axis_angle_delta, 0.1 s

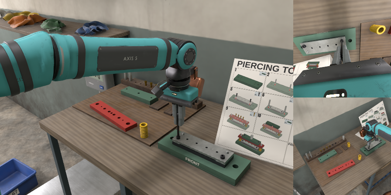R 592 -257 111, 0 0 -100, 25 97 0, 6. Base. Camera -111 -486 572, 81 39 -45, 40 -91 -6

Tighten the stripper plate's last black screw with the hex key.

position: 0.0 -0.1 0.0; rotation: 0.00 0.01 -1.00 11.5; gripper: 0.0
base: 0.0 0.0 0.0
